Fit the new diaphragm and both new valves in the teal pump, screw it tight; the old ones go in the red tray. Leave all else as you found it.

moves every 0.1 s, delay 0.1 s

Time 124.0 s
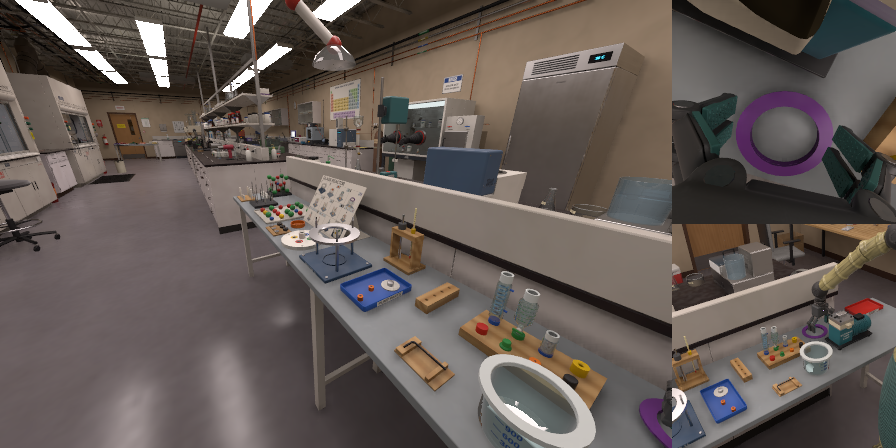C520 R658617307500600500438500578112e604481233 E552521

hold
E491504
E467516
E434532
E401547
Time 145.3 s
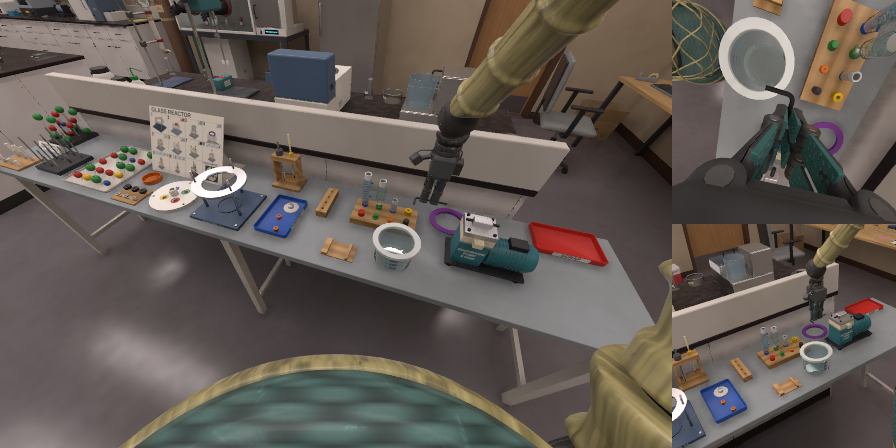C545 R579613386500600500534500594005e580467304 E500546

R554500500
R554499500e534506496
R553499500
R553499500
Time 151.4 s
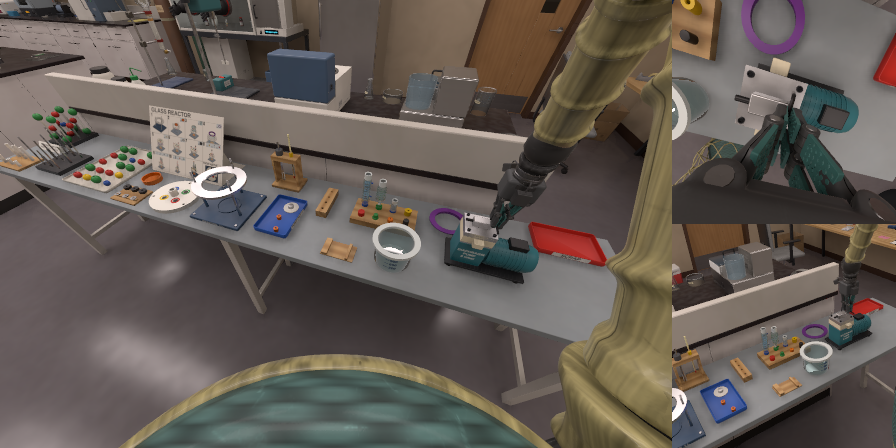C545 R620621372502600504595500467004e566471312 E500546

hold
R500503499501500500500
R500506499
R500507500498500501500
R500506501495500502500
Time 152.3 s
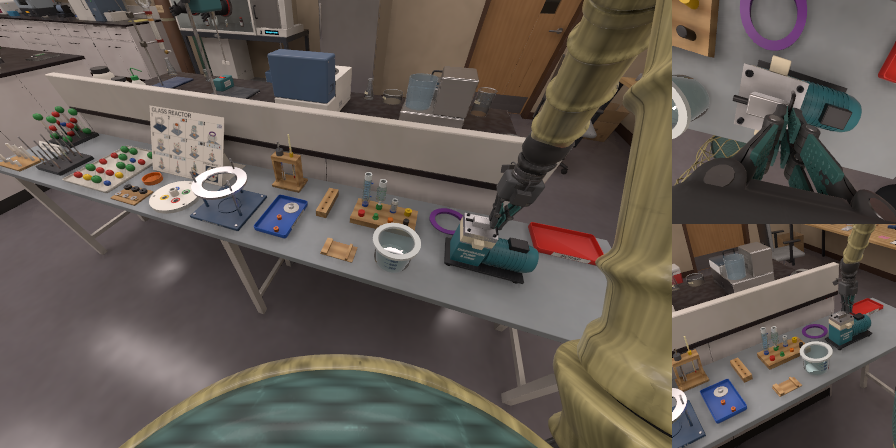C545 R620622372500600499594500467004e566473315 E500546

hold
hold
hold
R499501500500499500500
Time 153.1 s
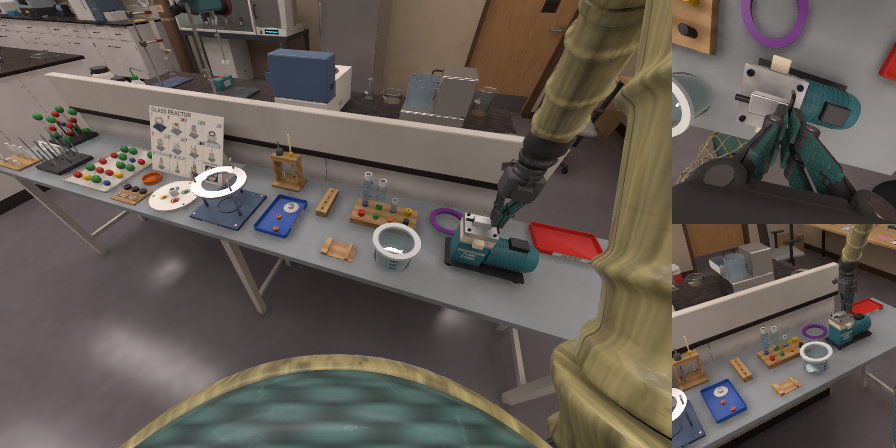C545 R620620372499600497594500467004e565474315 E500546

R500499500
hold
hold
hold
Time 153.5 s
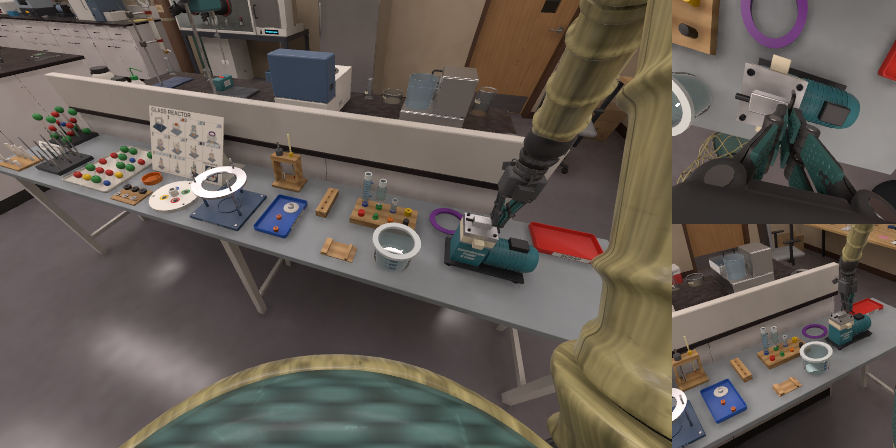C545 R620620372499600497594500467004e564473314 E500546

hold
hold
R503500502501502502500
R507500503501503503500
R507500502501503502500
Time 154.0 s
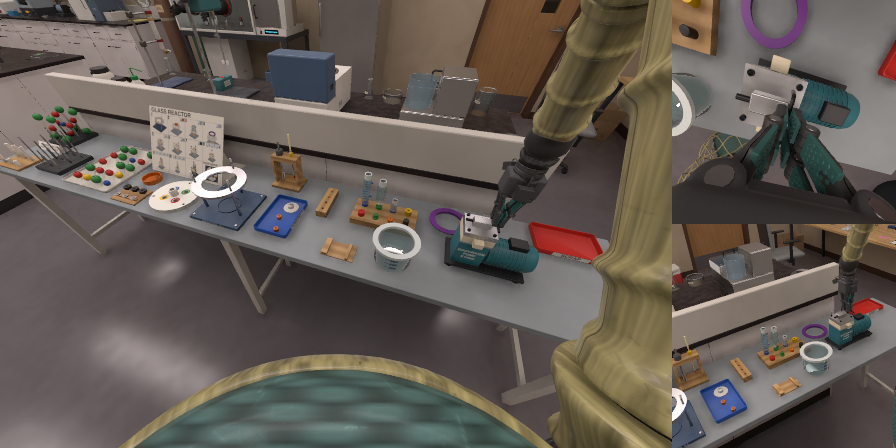C545 R621620372498600498594501466004e566473314 E500546

R503501501
hold
hold
hold
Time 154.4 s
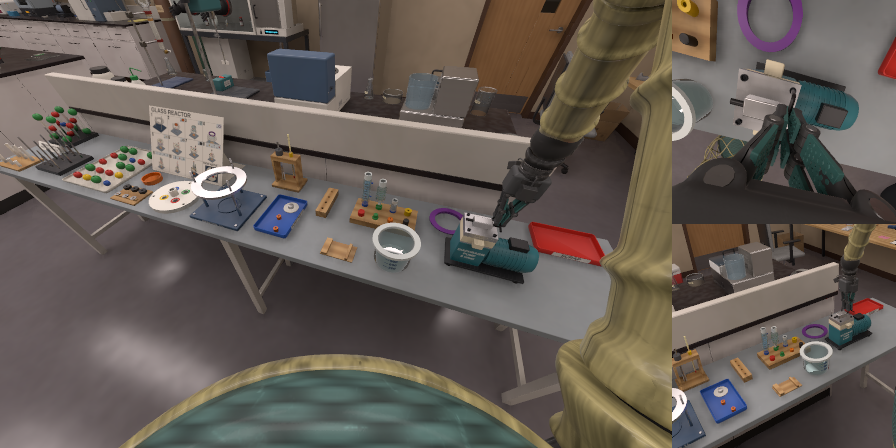C545 R622620373496600499593503464004e568474314 E500546

hold
R501502499500499500500
R501503499500498500500
R500503499500497500500
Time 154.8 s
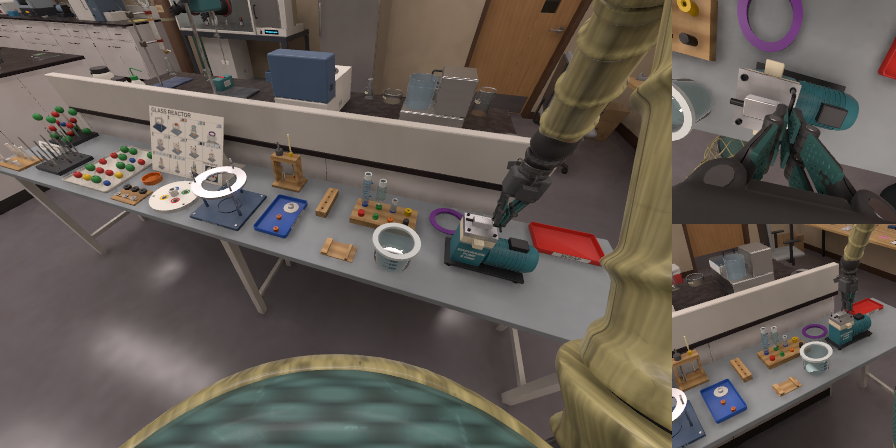C545 R623620373496600499593503464004e568474315 E500546

R500502499500497500500
R501502499500497500500
R501502499499496500500
R501502499499497500500
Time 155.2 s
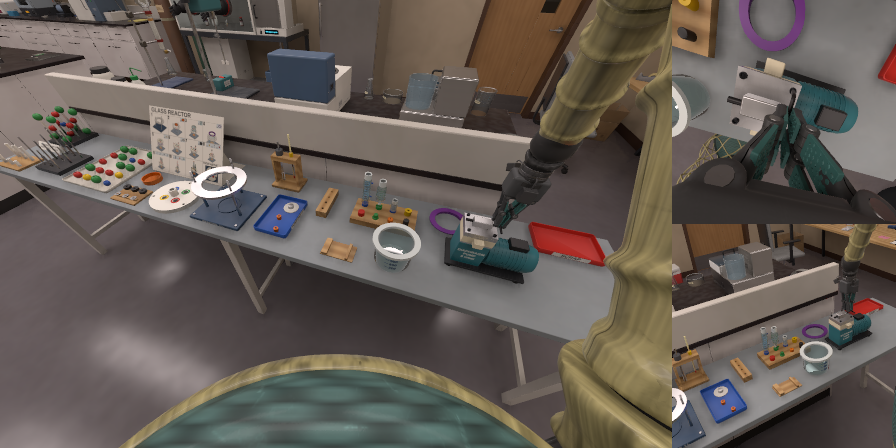C545 R623621372497600499595503468004e570474314 E500546

hold
hold
R499500500500502500500
R499499501499504500500
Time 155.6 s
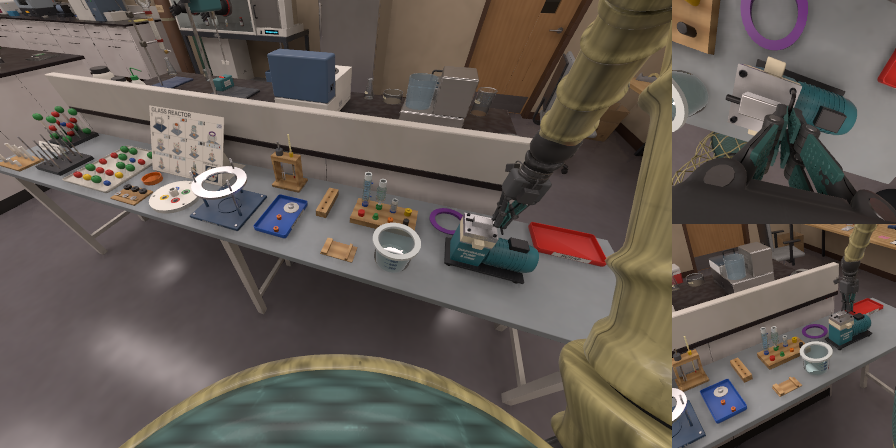C545 R623622372497600499596503471004e571474315 E500546

R500499502
R501499502
R501499502
hold
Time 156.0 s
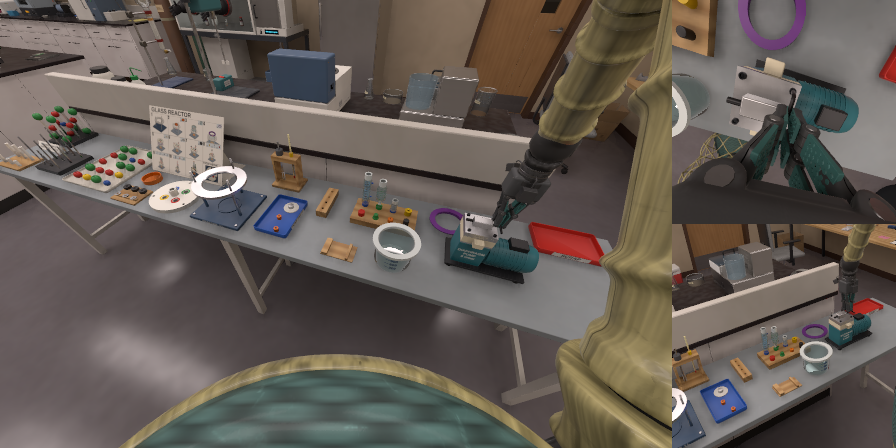C545 R623622373496600497595503468004e570475316 E500546

hold
R500501501
R501502499501497499500
R507502498501479500500
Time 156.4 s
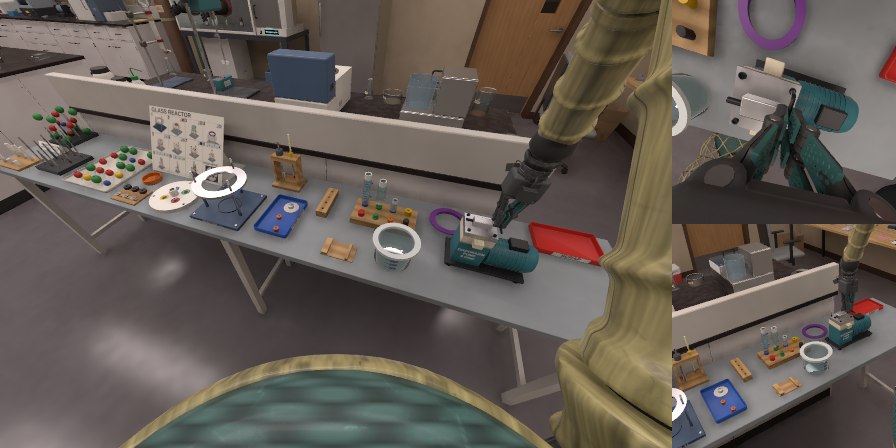C545 R623622373496600498595503468004e570475316 E500546

R513501498500460500500e539495486
R517501500500451500500
R516501504500449500500
R515501507500449500500
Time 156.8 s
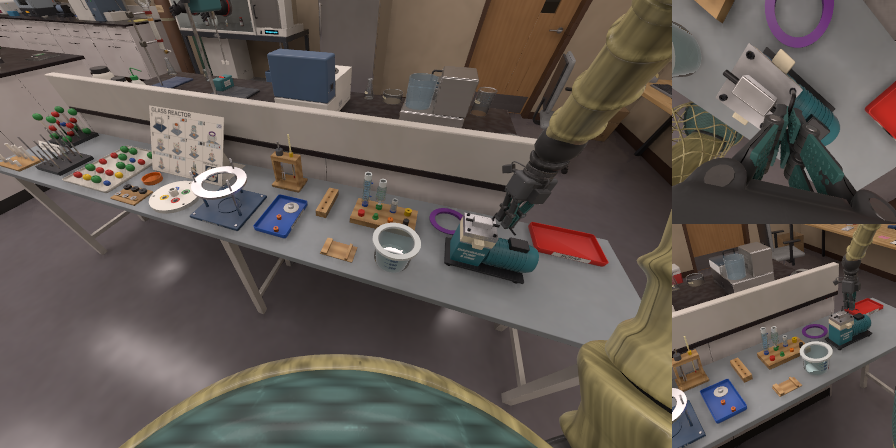C545 R627622372498600497599503516004e582473311 E500546

R514501509500449499500e541504488
R512502512501449500500
R510502513501449500500
R507502515501449500500
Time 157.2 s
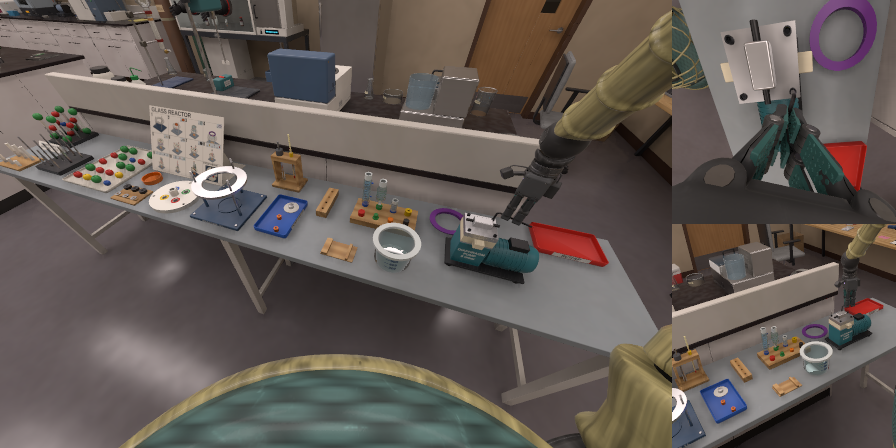C545 R634622376500600496561503579004e600474305 E500546

R503502516500449500500e536512491
R500502517500449500500e536513491
R497502517501449500500e535514491
R494502516501449500500e534515491
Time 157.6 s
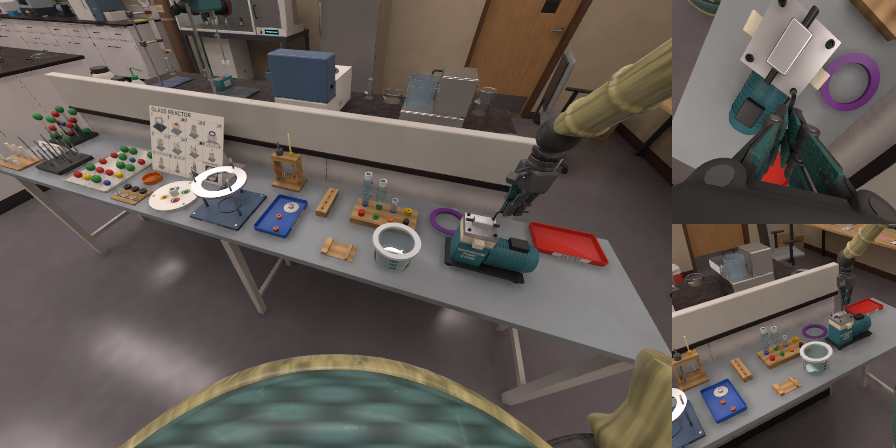C545 R636621383503600497490504599004e615479302 E500546

R491502514501449500500
R489502512501449501500
R487502510501451501500e530517492
R489502507501463500500e524514493
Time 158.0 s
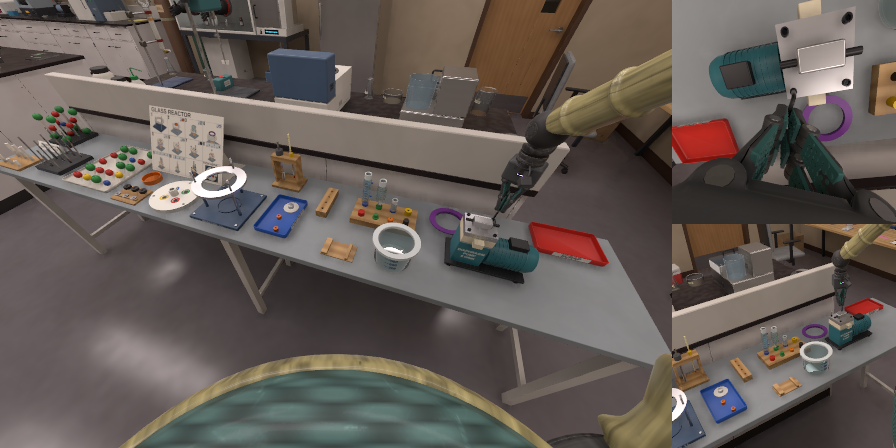C545 R632621389504600500424503565004e628485298 E500546

R493502503501477500500e515509495
R497502501501489501500
R499502500
hold
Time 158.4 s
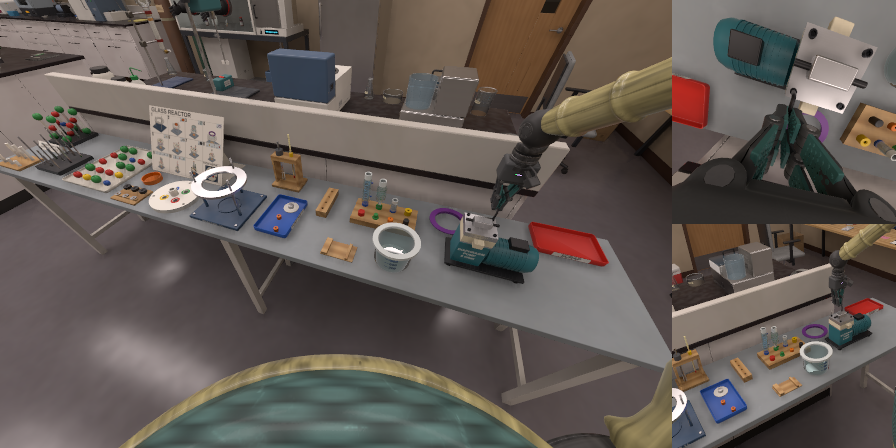C545 R629621391503600501405502532004e635489296 E500546

hold
R493501501500479499500
R486501502500457499500
R483501499500449500500e528519490
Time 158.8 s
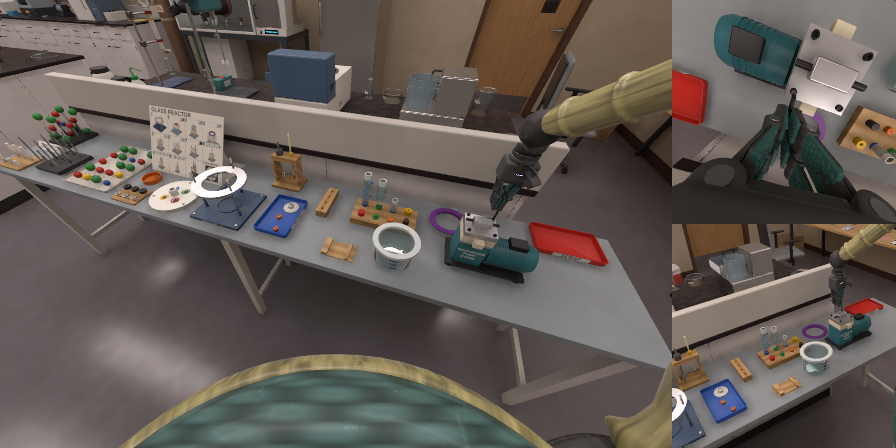C545 R628621391503600502402503520004e636490296 E500546

R483501496500449501500e532522487
R485501493500450501500e531522486
R486501490500449501500
R488501488500449501500
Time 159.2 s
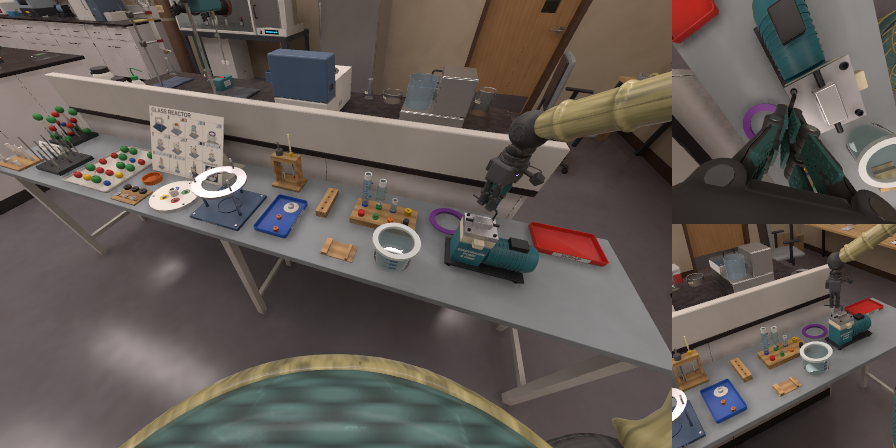C545 R621621390502600503415503448004e647497291 E500546

R491501486500449501500e528524483
R494501484499449501500e529526482
R497501483499449501500e527526482
R500501483499449501500e526526482
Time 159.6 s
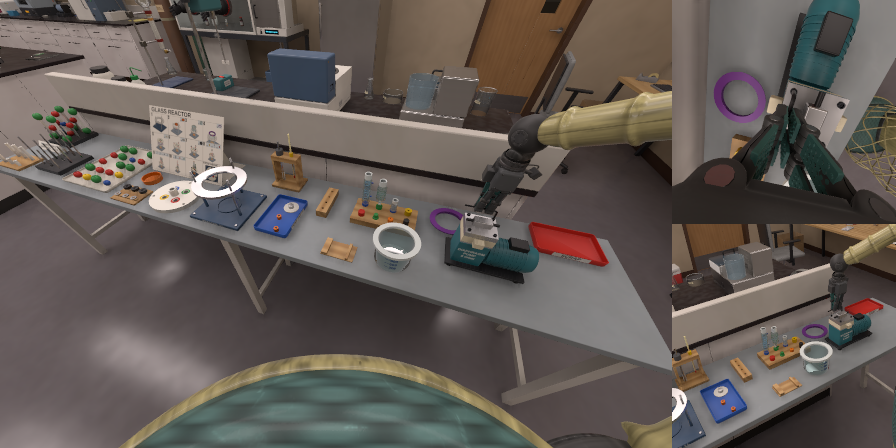C545 R617621384499600504474503403004e658506285 E500546

R503501483499449501500e524526482
R507501485499449500500e522525483
R509501486500449500500e520525483
R512501488500449500500e517523485
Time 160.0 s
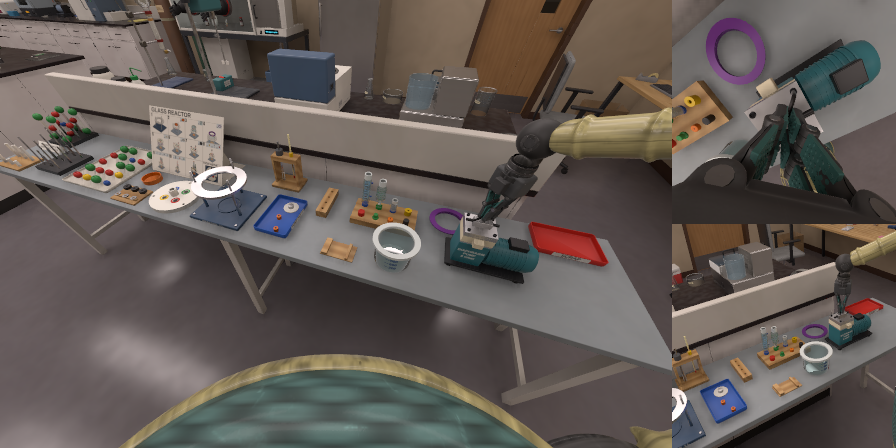C545 R618621377497600501548503412004e668517277 E500546

R513501491500451500500e514521487
R510501495499463499500e509515493
R506501498500477499500
R503501500500489499500
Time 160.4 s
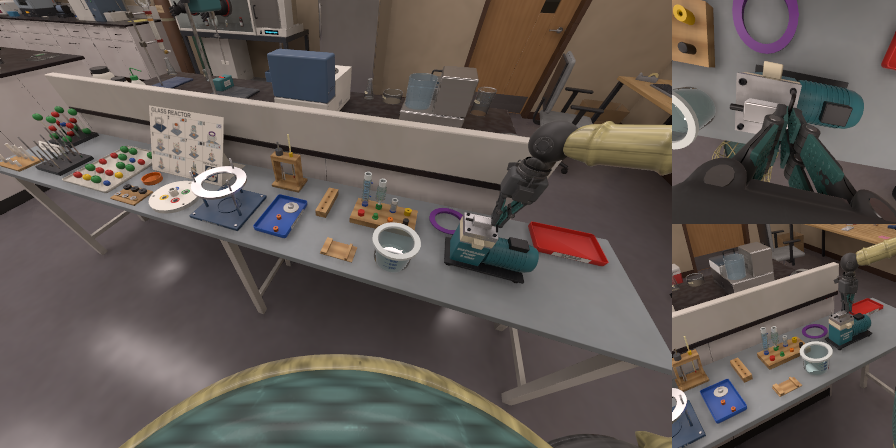C545 R622621373496600499592503461004e674526271 E500546

hold
hold
R500501500500500500518
hold
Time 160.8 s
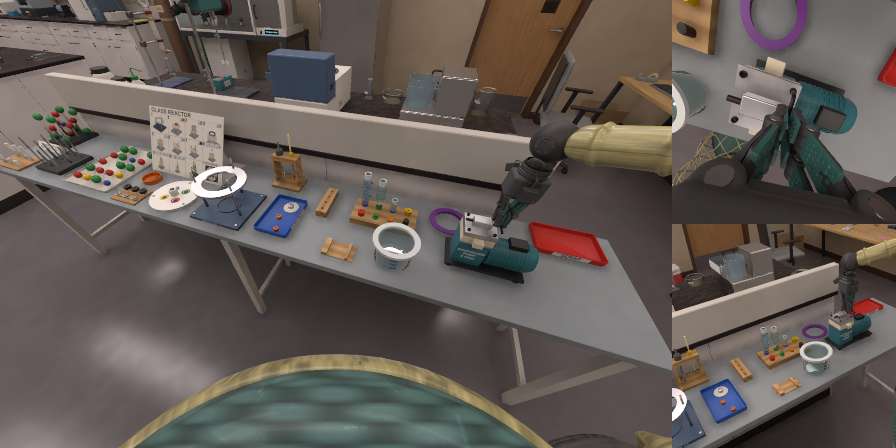C545 R623621373497600498595502470004e675526271 E500546

R500496500
R499490500500502500500
R499489498501512498500
R499492497502525496500
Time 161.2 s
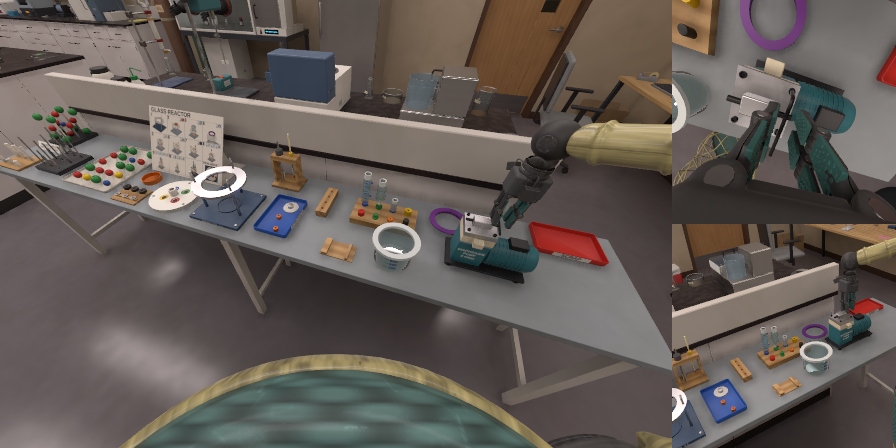C545 R623619372497600498595503469024e675526270 E500546

R499496498501538497500e494486500
R499498500500548499500e493486502
R499501500500553500500
R499500500500553500500e489481503
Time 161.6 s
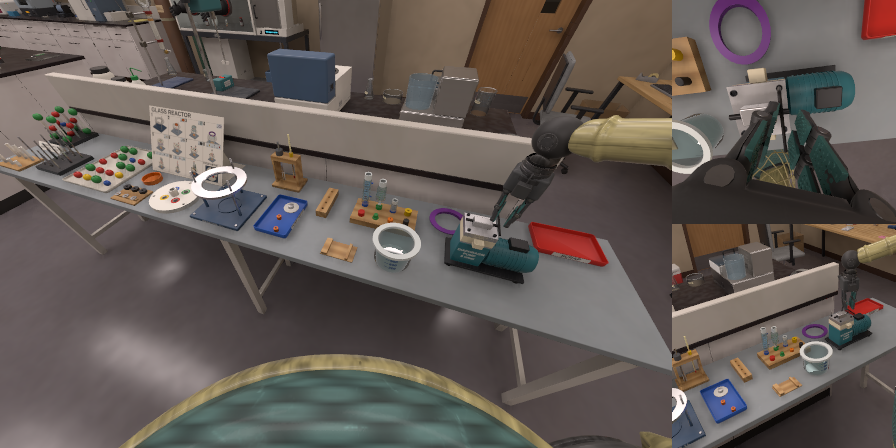C545 R623618372500600500566500425024e673520269 E500546

R499499500500553500500
R499499500500553500500e488480504
R500499500500554500500
R500499500500555500500e484477505
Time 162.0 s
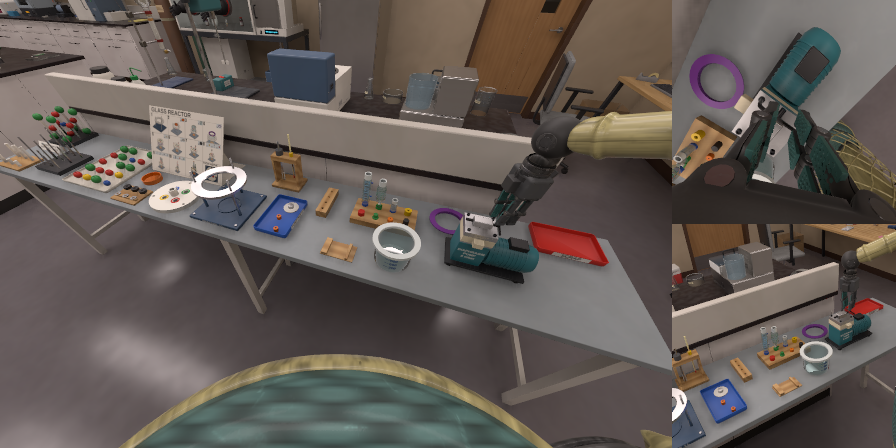C545 R623618372500600500493500400024e667512271 E500546

R499499500500555500500
R499500500500555500500e478474507
R499499500500556500500e476473508
R499499500500557500500e473472509
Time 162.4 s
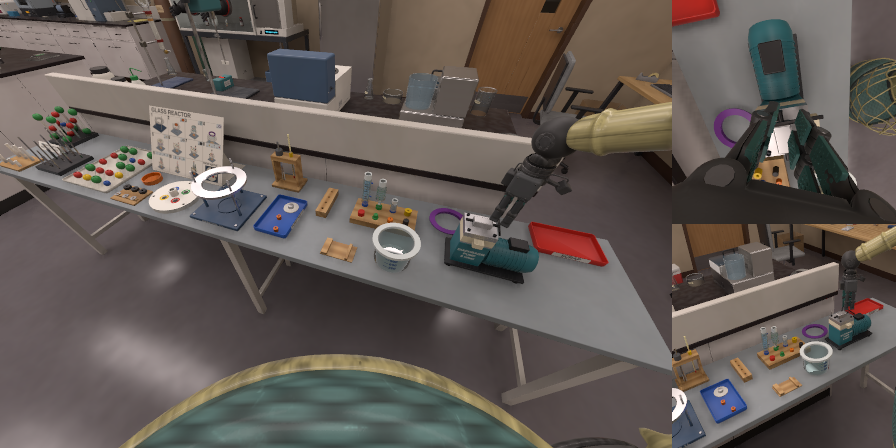C545 R623618372500600500422500438024e659501273 E500546

R499499499500558499500e469470511
R499499499500558499500
R499499500500558500500
R499499500500558500500e462473515
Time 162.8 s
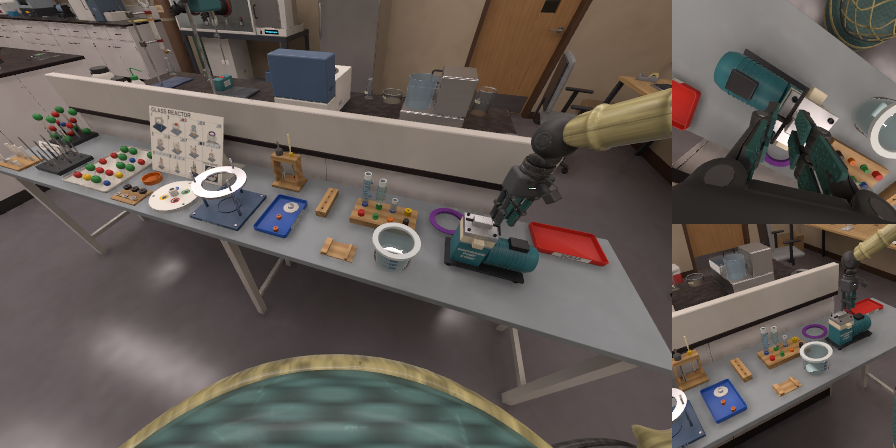C545 R623618372500600500402500519024e646488278 E500546

R500499500500558500500
R500500500500559500500
R499500500500559500500e456480518
R499499500500558500500
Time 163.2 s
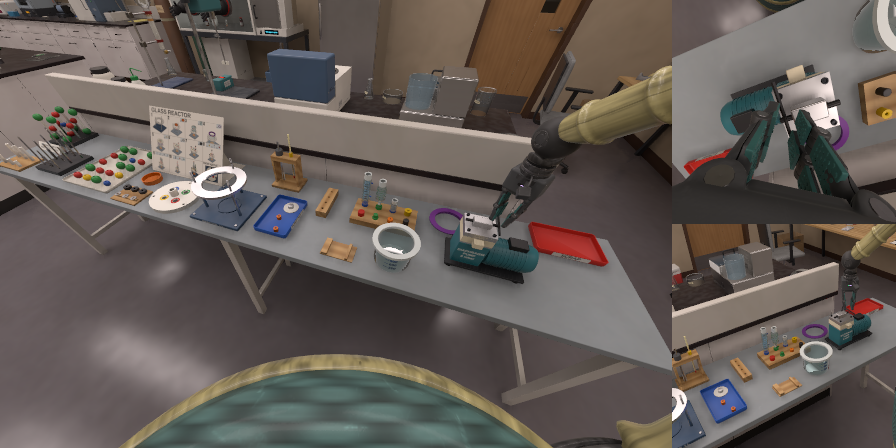C545 R623618372500600500453500588024e627477286 E500546

R500499499500558500500
R500499500500558500500e454488519
R499499500500558500500
R499499500500558500500e456494519
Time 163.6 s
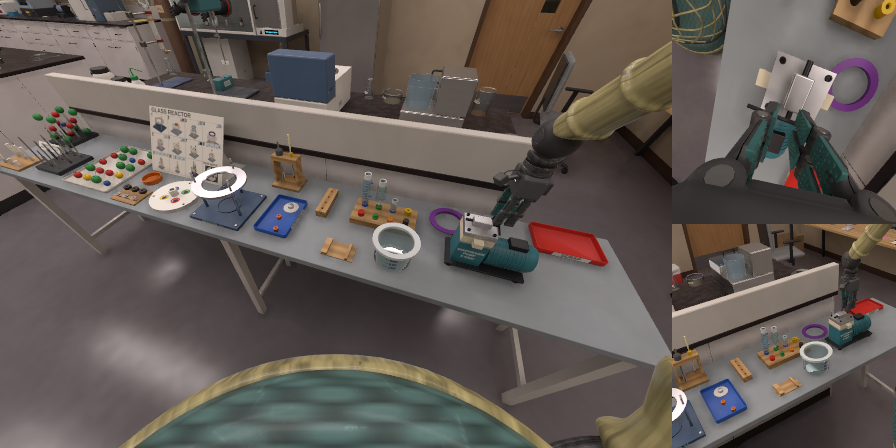C545 R623618372499600500548500588024e603469296 E500546

R499500500500558499500
R500500500500557499500e456499520
R499500500500555500500
R500500499500546500500
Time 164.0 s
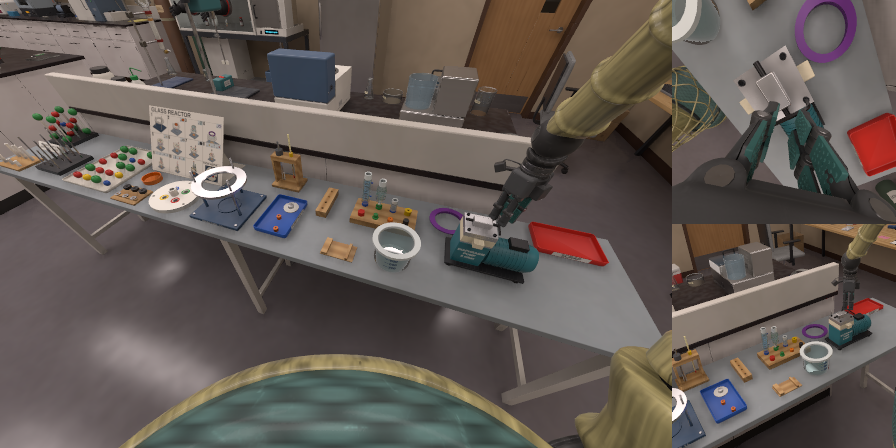C545 R623618372500600500595500530024e588468302 E500546

R500500499500535500500e458506520
R499499500500523500500e460507519
R499499501500514500500e470507514
hold
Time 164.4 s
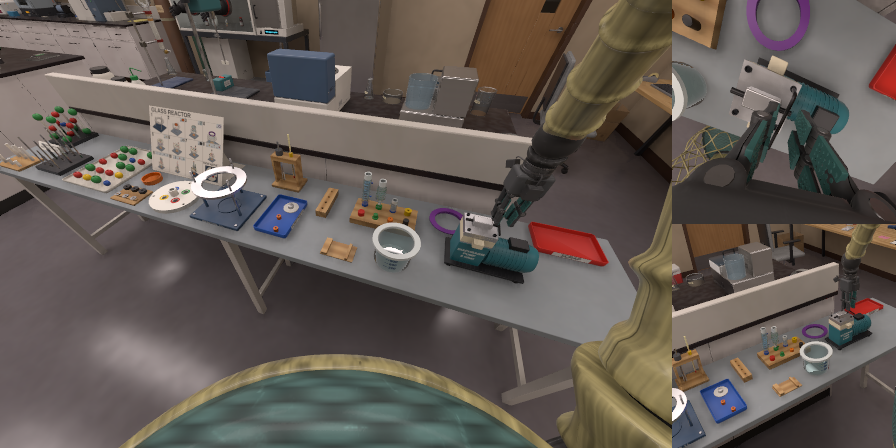C545 R623618372500600500597500475024e571471310 E500546

R501500499500501500500
hold
hold
hold
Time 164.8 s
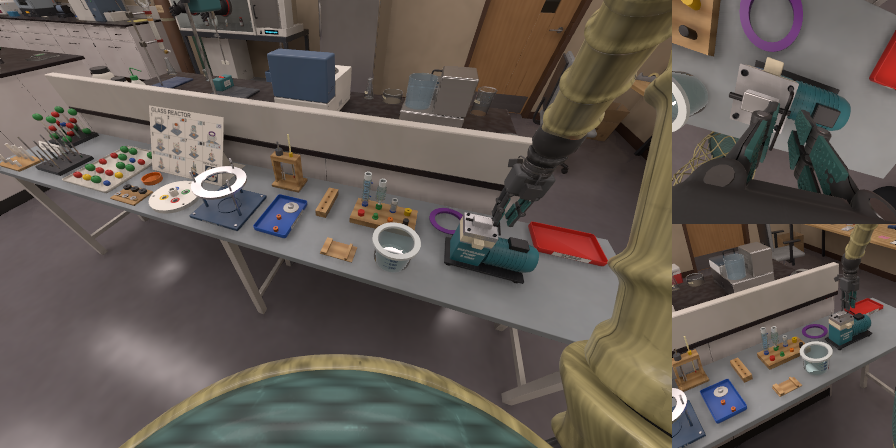C545 R623618372500600500595500470024e568472312 E500546

hold
R498504500500503500500
R497507501500506499500
R497508501500505499500
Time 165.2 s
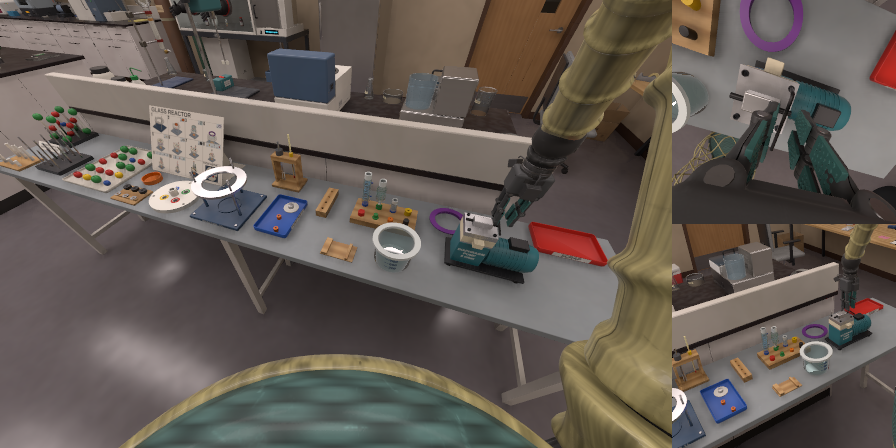C545 R623619372500600500595500467024e566473314 E500546

R499507500
R500505499
R500503499500500501476
hold
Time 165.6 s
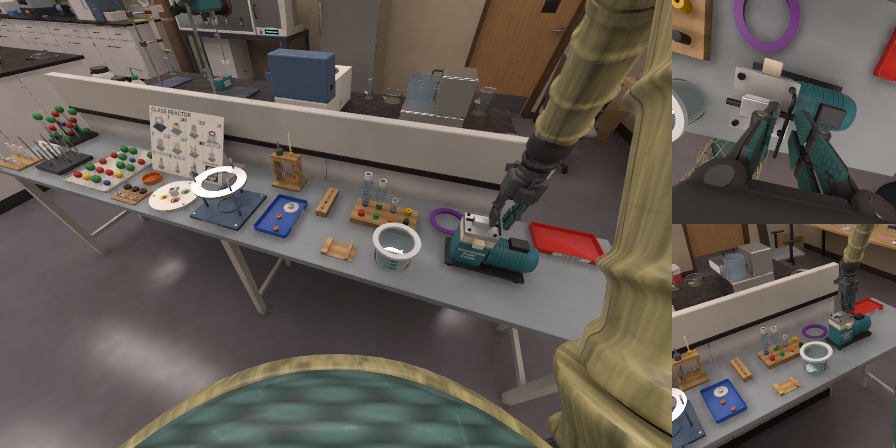C545 R622622372501600500594500465024e566474315 E500546

R500500500500500500500
hold
R501499500499496500500
R508499500496477500500
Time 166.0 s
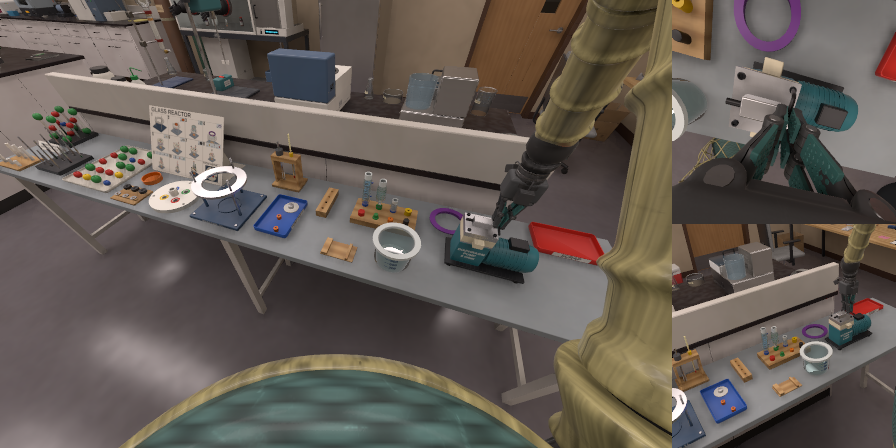C545 R622622372500600500594500465004e567474315 E500546

R515498501494457500500
R519499503495447500500e541498491
R519500505499445500500
R516501508501444500500
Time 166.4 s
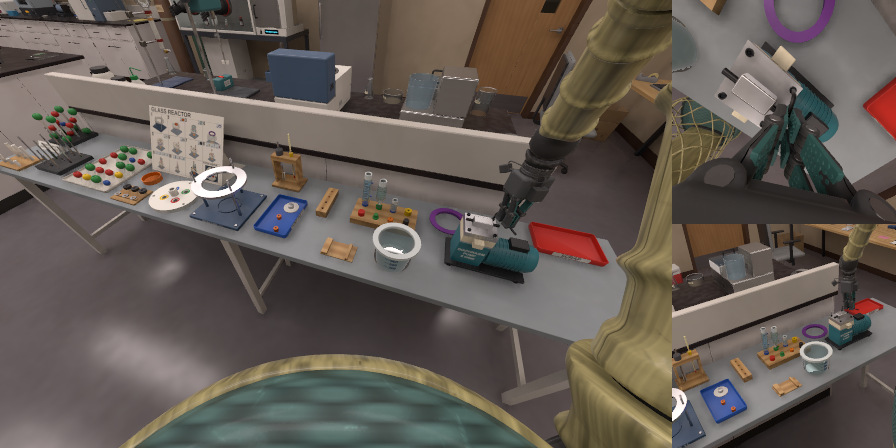C545 R628621372501600492598500518004e578474313 E500546

R514501511501445500500
R511501514500445500500e543503485
R508501516500445500500e545505484
R505501517501445500500e545507484
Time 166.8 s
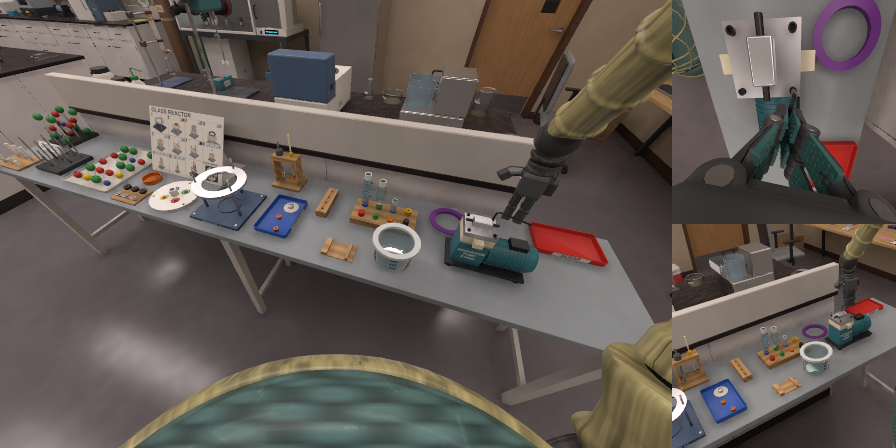C545 R634621377506600495553501585004e596474307 E500546

R501501518501445501500e545509483
R497501518501445501500e545512484
R494501517501444501500e545515484
R490501515501444501500e545517484
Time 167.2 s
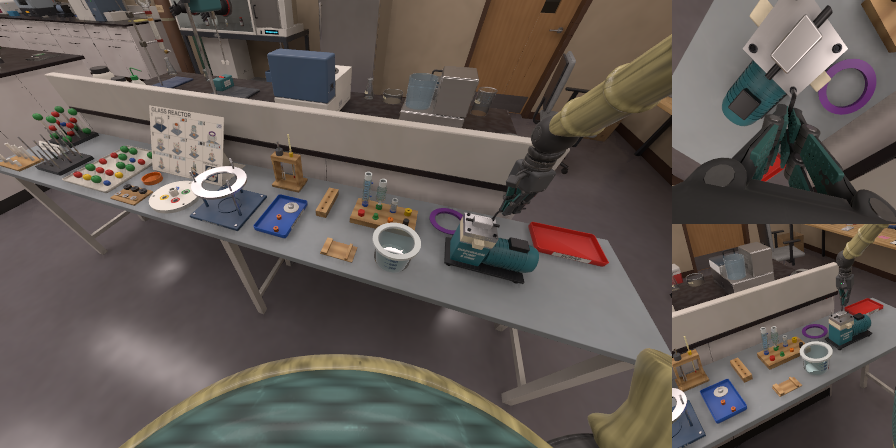C545 R635621384507600501474501597004e614478301 E500546

R487501513500445501500e544520485
R484501510500445501500e543523485
R483501507500445501500e543525485
R481501503500445501500e541526486
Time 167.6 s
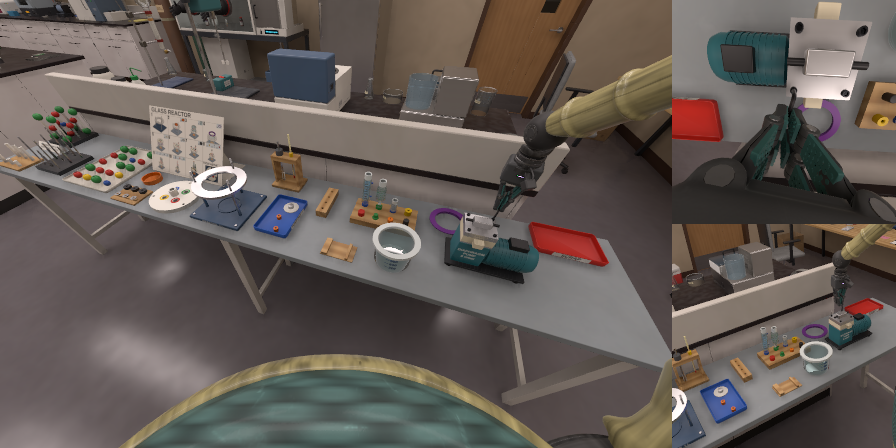C545 R630621391504600506407501536004e636488293 E500546

R481501499500445501500e538527486
R481501495500445501500e536529486
R482501492500445501500e534529486
R485501488499445502500e532529487
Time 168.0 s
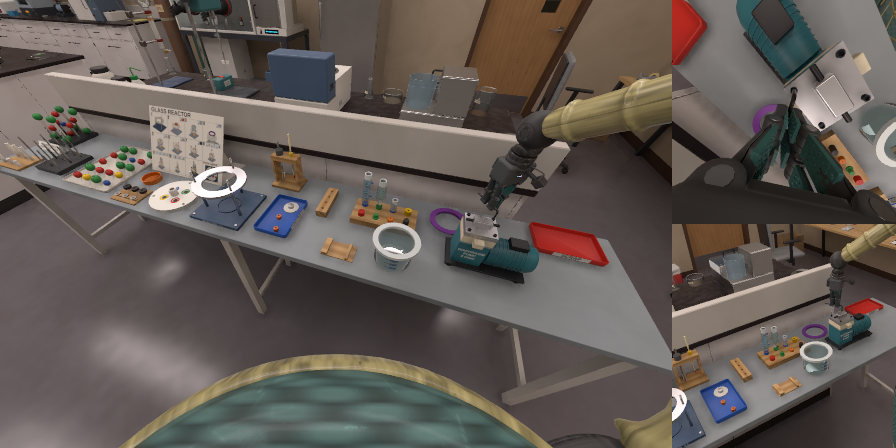C545 R623621391499600507406501465004e647496289 E500546

R487501486499445501500e530529487
R490501483499445501500e527528487
R494501481499445501500e525527486
R498501481499445501500e523527486
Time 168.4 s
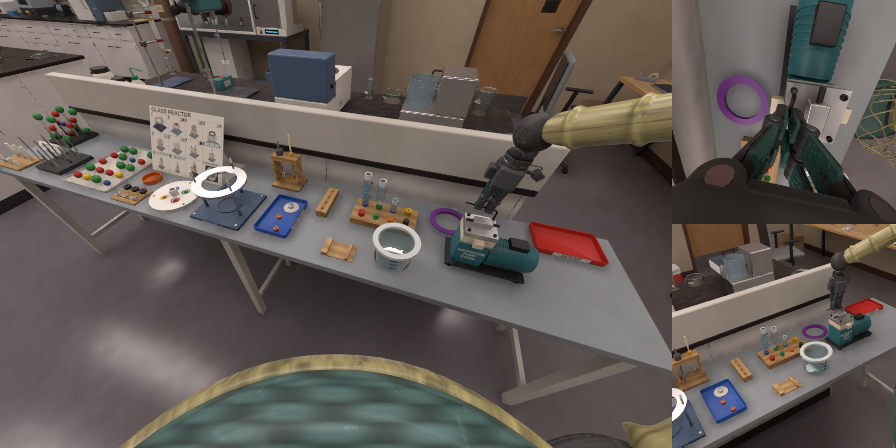C545 R617621386495600503462501407004e659508284 E500546

R502501481499445500500e520525487
R506501482499446500500e518522487
R509501484498447500500e516520489
R512501486499447499500e513519491
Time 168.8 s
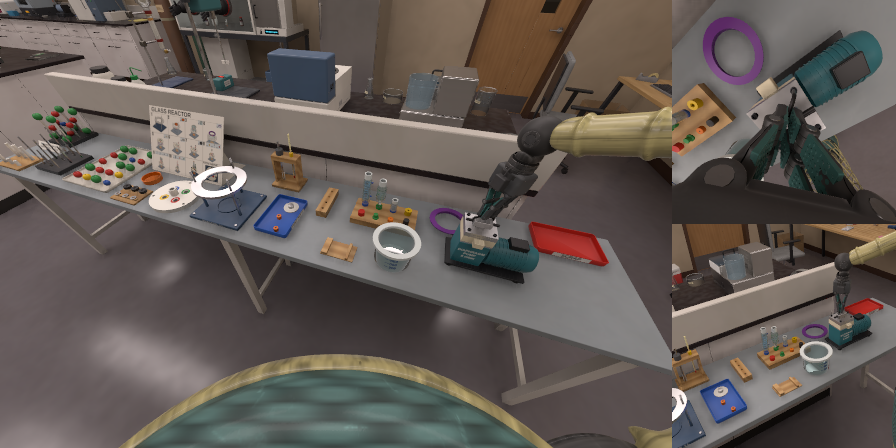C545 R617621378493600498542501409004e669518278 E500546

R513501489499449499500e511517491
R512501493499460499500
R507501497500475499518
R503501499500488499500
